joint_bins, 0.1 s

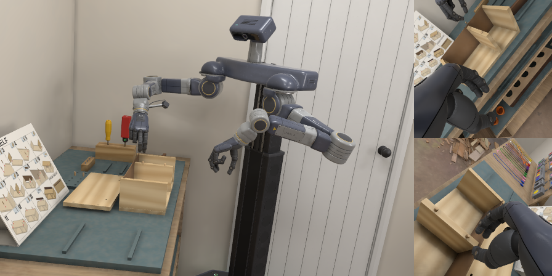R joints 52 84 -90 98 93 -55 -16, 488 -122 207, -1 0 -100, 51 86 0, 20, tips 15 29 124, 24 64 126, 6 65 125, -10 40 66, -22 39 59. L joints 90 71 -88 126 92 -69 -28, 338 211 204, 0 1 -100, -50 87 1, 34, tips 15 -22 125, 24 -71 125, 6 -71 126, -10 -40 66, -22 -39 60. Torso joints 682. Base. Camera 1301 1229 678, -63 -74 -25, -77 62 10

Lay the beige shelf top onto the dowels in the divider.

128 128 128 128 128 128 128 55 128 128 128 128 128 128 128 128 128 128 128 128 128 128 128 128 128 128 128 128 128 128 91 128 128 128 128 128 128 128 128 128 128 128 128 128 128 128 128 128 129 127
